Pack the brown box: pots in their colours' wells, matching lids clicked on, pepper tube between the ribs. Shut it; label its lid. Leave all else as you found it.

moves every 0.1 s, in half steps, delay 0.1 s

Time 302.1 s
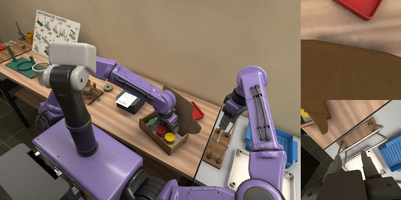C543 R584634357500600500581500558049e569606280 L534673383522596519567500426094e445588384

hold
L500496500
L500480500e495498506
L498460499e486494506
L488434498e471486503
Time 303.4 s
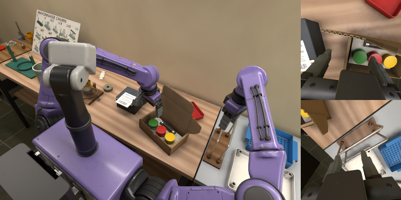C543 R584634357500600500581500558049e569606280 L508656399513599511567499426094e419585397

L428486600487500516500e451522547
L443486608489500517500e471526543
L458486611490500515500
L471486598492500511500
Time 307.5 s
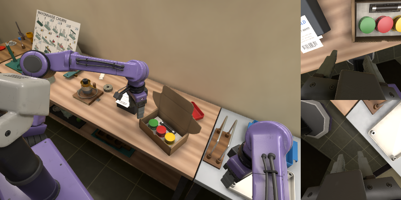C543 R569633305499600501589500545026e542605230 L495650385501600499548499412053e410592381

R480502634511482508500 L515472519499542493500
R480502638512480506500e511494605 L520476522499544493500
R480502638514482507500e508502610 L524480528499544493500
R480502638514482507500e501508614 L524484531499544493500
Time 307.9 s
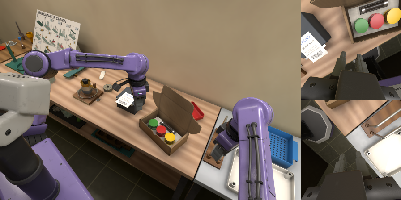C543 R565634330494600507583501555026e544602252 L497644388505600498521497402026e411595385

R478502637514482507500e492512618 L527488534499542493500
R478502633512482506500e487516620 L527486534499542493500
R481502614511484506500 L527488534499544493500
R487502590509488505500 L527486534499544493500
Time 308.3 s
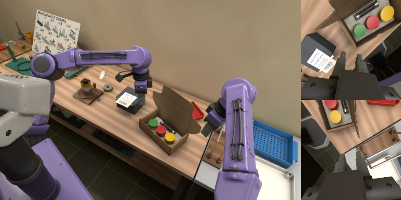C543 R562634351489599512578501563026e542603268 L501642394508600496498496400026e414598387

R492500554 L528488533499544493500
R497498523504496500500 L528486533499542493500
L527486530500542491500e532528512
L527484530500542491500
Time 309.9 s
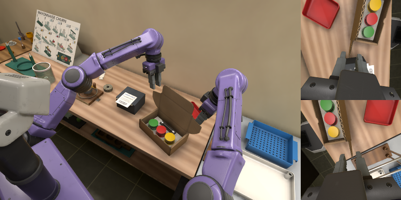C543 R560634363486598515574500568026e539606280 L515634412514598485426500432026e437611387

R496522503 L505524496
R493546505500502500500 L508546493
R491562509 L509562491
R493558510 L509558491e483520525
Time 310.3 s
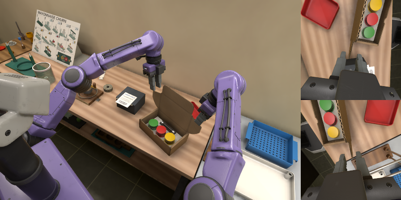C543 R559639363486598515574500567026e541607278 L516639411514598485426500433026e435612390

R495540506 L505540494
hold
hold
hold
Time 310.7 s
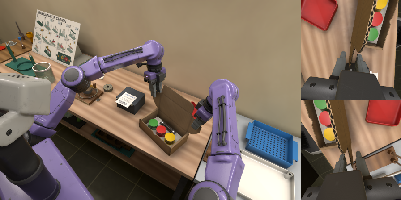C543 R558646365486598515574500567026e542608277 L517646410514598485426500432026e433614392

hold
R500500500500500500474 L500500500500502500474
hold
R500498500
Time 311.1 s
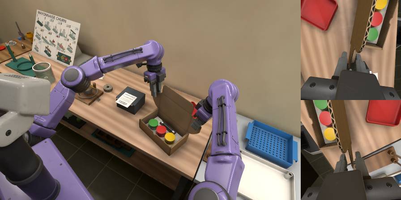C543 R558646365486598515574500567002e542608277 L517646410514598485426500433002e433614392

hold
hold
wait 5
R496496498500510500505 L497500496500490500505
R496496495500520500500 L496500495500478500500
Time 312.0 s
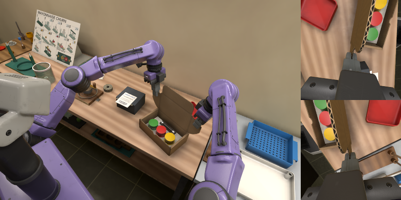C543 R559646365486598515574500567002e542608277 L517646410514598485426500433002e433614392

R492496494500532500500 L493500492500466500500
R489498494500540500500 L491500491500458500500
R489498494500546500500e497482476 L492500489500454500500
R488498494500548500500 L492500489499454502500
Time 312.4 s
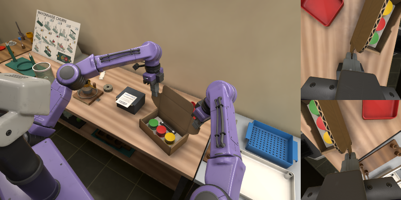C543 R557645364490598518588500548002e541605273 L516646409518598489444500417002e428611393

R487498495500548500500 L493500487499454502500
R487498495499548502500 L493500487499454502500
R486498497499548502500 L493500487499452502500e483482493
R486498497499546502500 L496500487499452502500e486484493
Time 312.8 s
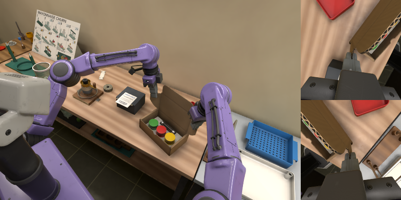C543 R555645363496598520598500520002e540601270 L515646407520598494470500405002e423607392

R485498499500546500500 L496500487499452502500
R487498500500546500500 L498500487501454503500
R486498502500548500500 L498500487501454503500
R486498502500548500500 L498500486499454502500
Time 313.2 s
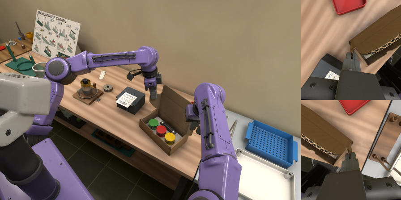C543 R553646362501598521600500495002e537598269 L515646405521598499495500400002e422605391

R485498503500546500500 L498500486499452502500
R485498503500546500500e475482509 L500500487499454502500
R487498504499546502500 L502500488499454502500
R487498504500546500500 L502500488500454500500e507482479
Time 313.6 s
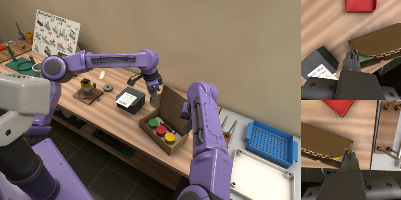C543 R551645363508598519593500463002e531593270 L515646402520598505528500404002e421599386

R483500502505544496500 L499502484505456496500e493478478
R480502499512542490500 L494504481508458489500e477474479
R477506497516540486500 L491508479514460482500e465468477
R476508494520538483500 L489508478514462478500
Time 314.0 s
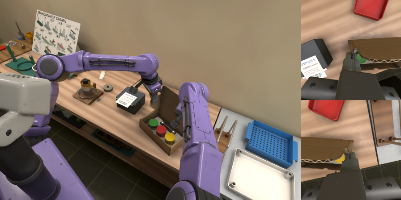C543 R548646363518596522580499440002e524588269 L515646399523596516552501415002e418595382

R476508494523536483500 L489510478515464476500
R475510491524534483500 L489512478516466474500
R477514488526522480500e457474466 L486516479519476472500
R477518483527510474500e472482458 L482520479523488469500e452470466
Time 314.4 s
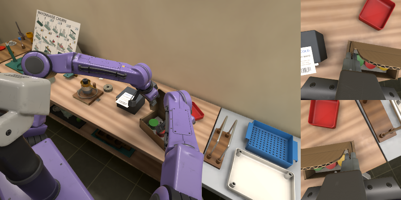C543 R544648362535589531565501424002e514582263 L513648396534589532569500428002e411588376

R478522482528502467500e480488456 L478524482528498467500e448480479
R476526481528500467500e479490462 L476528481530500468500e452492493
R480528483527498466500e488494471 L477530483531504471500e463502506
R482528484524494467500e504500479 L480530487530506473500e473510517
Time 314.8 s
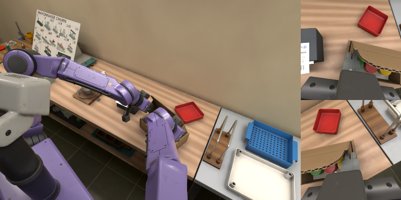C543 R541652359552572546565502424002e510580256 L510652393551572547569499428002e403586373

R487524486518490469500e515504488 L485526490527508478500e482516527
R490520488514490473500e519506494 L488520494524510483500e490520533
R494510495506492485500 L493512496e495516527
R495506497
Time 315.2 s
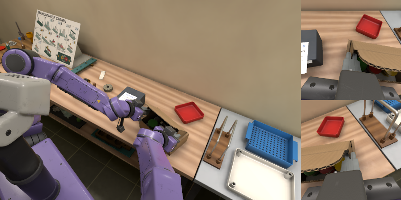C543 R539656357560558555569498427002e511580255 L508656391561558554566502424002e400588377

R498500499500498500500
hold
hold
R498500499500498500516
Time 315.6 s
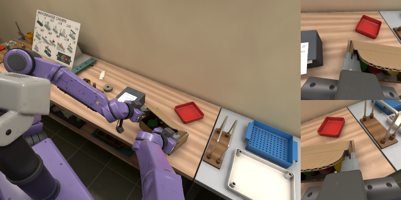C543 R539656357560557556569498428002e512580255 L508656391561557554565502424002e400589378

hold
hold
hold
R496496498 L499500497
R483480484e510504476
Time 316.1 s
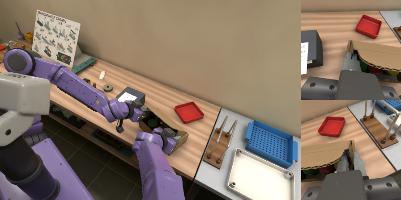C543 R539656357560557556570498428018e513581255 L508656392561558554565502424002e400589378

R463458472497502501500e528512456
R441436467491502509500e539518448
R422424473484504517500e543520461
R412416483479504527500e544520489
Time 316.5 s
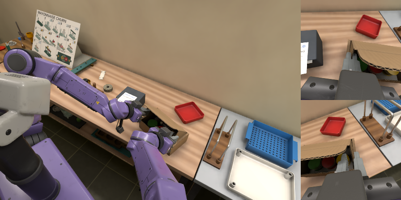C543 R532649352559560554569497428018e518583247 L507656391561558554565503424002e400589378

R411416494474502532500e543520520 L500500500
R430422522473502535500e544522559
R455434551471502534500e539524595
R485450576472502533500e522522613
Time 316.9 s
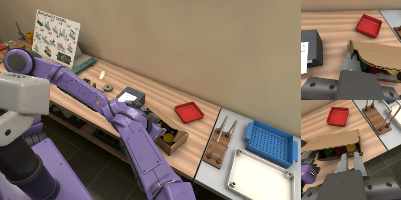C543 R519636351549575545568499427018e524585250 L507656391561558554565503424002e400589378

R503466585475502530500e503520610
R512492567484502521500
R512516542
R505532516
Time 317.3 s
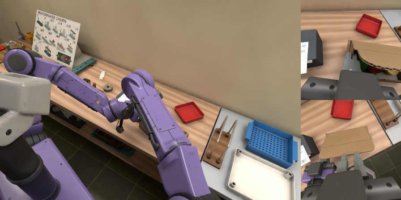C543 R517629365534589530567500426018e525590270 L508657391561558554565503424002e400589378

R497534501
R489532492
R486528488
R489522490
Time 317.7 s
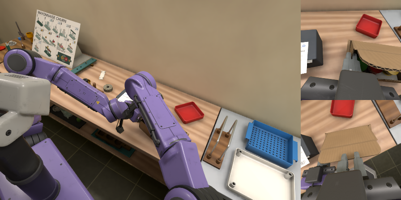C543 R517635366534589531567500426018e526590269 L508657391561558554565503424002e400589378

hold
hold
hold
L500498500501500498540
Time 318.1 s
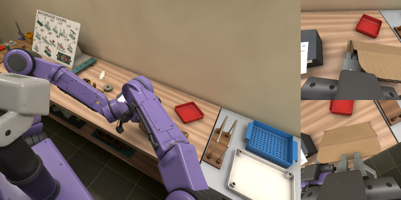C543 R516637365534589531567500426018e526590269 L508657391561558554565503424002e400589378

L500498500501500498540
L500498500500500500540
L500500500500500500540
hold
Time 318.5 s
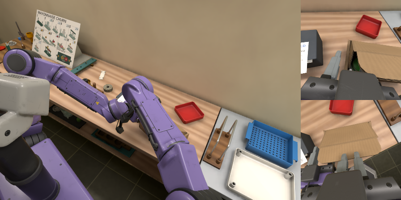C543 R516637365534589531567500426018e526590269 L507656391561557555565502424047e400589378

hold
L498498499
L482482486500502500500e474510516
L461466480e447526533
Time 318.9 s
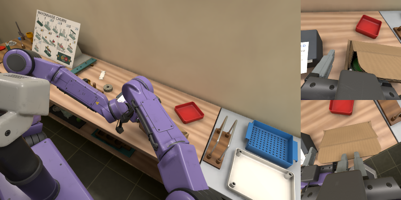C543 R516637365534589531567500426018e526590269 L507656391561557555565502424078e399589379

L435462507500502500500e412562565
L422472545499502502500e393598584
L438484576494506503500e400616583
L467488584488510505500e426600560
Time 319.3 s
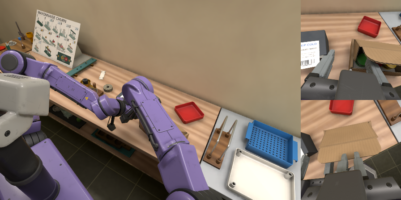C543 R516637365534589531567500426018e526590269 L498650391562557554564503423078e387598387

L514486577480518508500
L549484566472524510500
L571482558468528513500
L578482554467528512500
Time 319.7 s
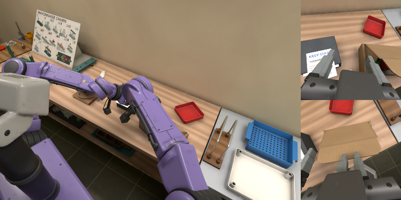C543 R516637365534589531567500426018e526590269 L498648406564567538555495416078e381611396

L581484544468528510500
L579488530468530510500
L579496508468530510500
L578504484468530510500
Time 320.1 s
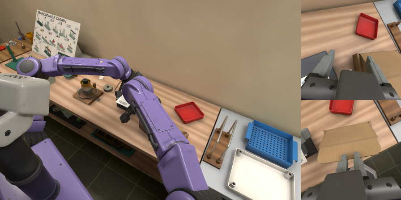C543 R516637365534589531567500426018e526590269 L512645414563577512540481411078e396612400

L580512459468530510500
L578518441468530510500
L577522430468528510500
L576524427466528509500e605536489
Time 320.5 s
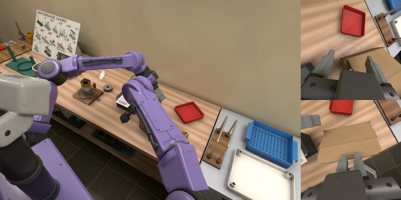C543 R516637365534589531567500426018e526590269 L524647408559580488527467410078e410614400

L576524424468528510500e611542481
L572526427468528510500
L557538435473524508500
L536552444479518505500
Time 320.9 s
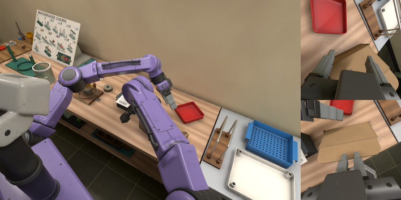C543 R516637365534589531567500426018e526590269 L537651395549579462514450415078e430620397

L506554458
R501504503 L485544468495504502500
R496512498502500496500e504502500 L481526481
R489522494506502492500e503500495 L488516489500500500500
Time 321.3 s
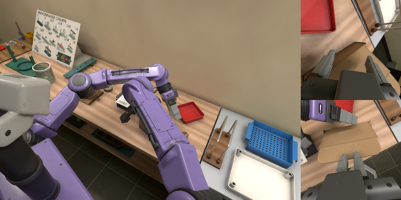C543 R516637365534589531567500426018e526590269 L541659387544576451509442419078e435625397

R485534490511500488500 L494510495
R483544489513500484500 L493510496
R488550494513500484500
R495554497513500484500 L497504501
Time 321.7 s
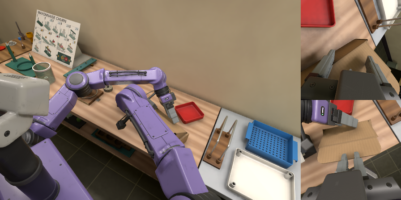C543 R513642362541584536567500426018e526588266 L539662384544576451509443419078e432625398

R505556507513500484500 L497504501
R515560515512500486500e502504514
R524558524508500489500e506510523
R527552526505500494500e511514526
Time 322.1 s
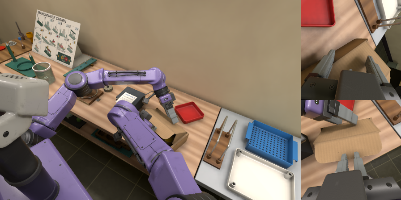C543 R513651362547577543567500426018e525588268 L539662384544576452508443418078e432625399

R525540525500500500500e512516524 L498506499
R523528521497502505500e517516520
R518518514
hold
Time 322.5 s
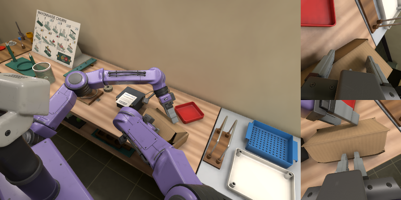C543 R516657366548577543567500426018e527590271 L539662385544575451509442419078e431625399

hold
R504502502498500499500
hold
hold
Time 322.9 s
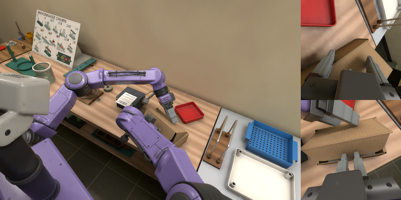C543 R517658367547577542567500425018e528591271 L538662385544575451509442419078e431625399

hold
R504508502495500506500 L499510497
R503516504489500512500 L499514497
R502526501482500522500 L499522497
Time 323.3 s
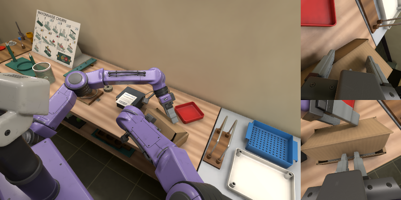C543 R517659366545580540567500426018e528592272 L538662385544575451509442419078e431626399

R498532499478500525500 L499528497
R496532495478500525500 L499528497
R496526495483500520500 L498524499
R497516496489502512500e515516510 L498520499
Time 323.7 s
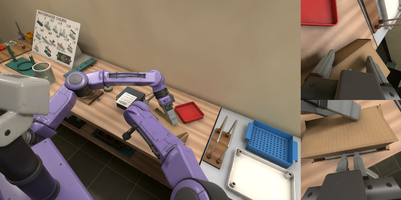C543 R517664366534589530567500426018e531595274 L539665385545575451509442419078e431626399

Re509510505
L499512497
R504500502500500500500
hold
hold
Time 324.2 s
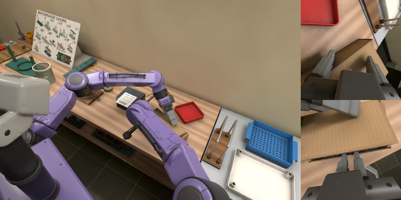C543 R516665365530591527567500426018e533597276 L538666385545575451509442419078e431627399

R504496502 L499518497
R504494502 L499524497
R504492505
R510494507
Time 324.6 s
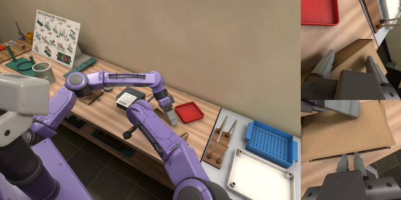C543 R516665365530591527567500426018e533597276 L539667385545575451509442419079e431627400

R514494512 L498518499
R518496514
R514496512
R508498506
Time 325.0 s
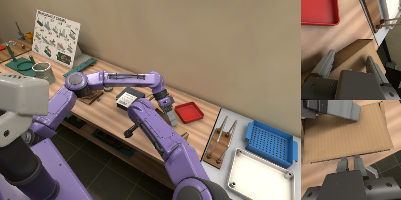C543 R517664366530592527567500426018e533597276 L538667385545574451509441420079e431628400

R491496491
R477490479
R475462478e489482478 L498514499
R492436494499500502500e490486484 L498512499
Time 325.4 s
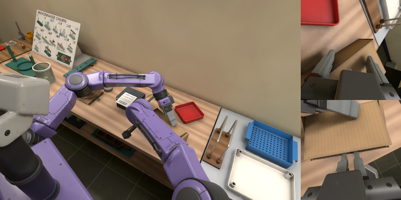C543 R514662364531591527567500426018e531595274 L538667385545574450508441420079e431628400

R529436526494500508500e503504508
R559464551489500512500e510524537 Le503506499
R561504552488500514500
R542530536493500510500
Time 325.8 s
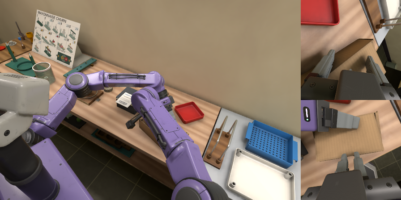C543 R520654369526594523567500426018e532596275 L538667385545574450509441420079e431628400

R517544516495500504500
R503546504 L500510500
R498546499 L504502502
R498542499e512512504 L507490504
